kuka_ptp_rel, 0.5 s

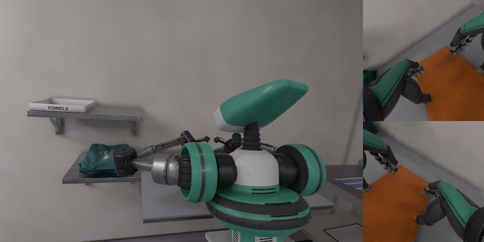R joints 90 49 -73 125 52 -79 78, 510 -68 901, 3 20 -98, 100 0 3, 63, tips 15 8 124, 21 86 125, 4 86 125, -13 87 121, -28 89 109. L joints 88 52 -71 123 55 -73 67, 521 72 904, 3 -21 -98, -99 13 -5, 63, tips 15 -7 125, 21 -86 125, 4 -86 126, -13 -86 122, -28 -89 109. Torso joints 162. Base. Camera -509 410 1354, 95 -24 -19, -22 -97 9

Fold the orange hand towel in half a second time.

R: PTP_REL {A1 -3.61, A2 -0.88, A3 -3.11, A4 -0.65, A5 -6.34, A6 2.16, A7 1.99}
R: GRIP(56.0)
R: SET_thumb({thumb_x 0.0, thumb_y 4.5, thumb_z 0.0})
R: SET_index({index_x 0.0, index_y -3.7, index_z 0.0})
R: SET_middle({middle_x 0.0, middle_y -2.4, middle_z 0.0})
R: SET_ring({ring_x 0.0, ring_y -2.0, ring_z 0.0})
R: SET_little({little_x 0.1, little_y -3.3, little_z 0.0})
L: PTP_REL {A1 -3.07, A2 0.92, A3 -3.58, A4 0.12, A5 -5.64, A6 4.04, A7 2.12}
L: GRIP(51.9)
L: SET_thumb({thumb_x 0.2, thumb_y -6.0, thumb_z -0.5})
L: SET_index({index_x 0.0, index_y 3.9, index_z 0.0})
L: SET_middle({middle_x 0.0, middle_y 3.2, middle_z -0.5})
L: SET_ring({ring_x 0.0, ring_y 1.4, ring_z 0.0})
L: SET_little({little_x 0.1, little_y 2.5, little_z 0.0})
SET_torso({t1 1.1})
